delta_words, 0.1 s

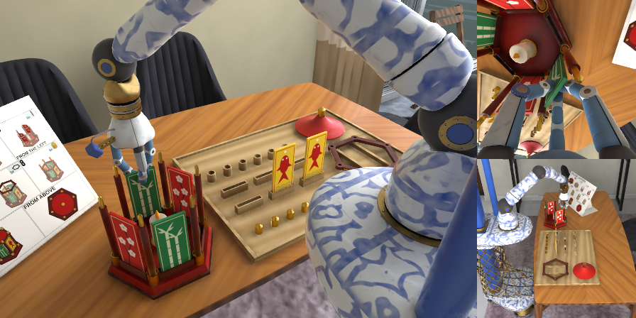R -215 470 628, 1 100 1, -48 0 88, 0, tips 0 -11 146, 5 5 145, -4 5 145. Base. Camera 1366, -1 57 82, 100 1 0

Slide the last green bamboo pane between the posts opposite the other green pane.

R down 1 close 1t500508495i490494493m509494493 B500500500
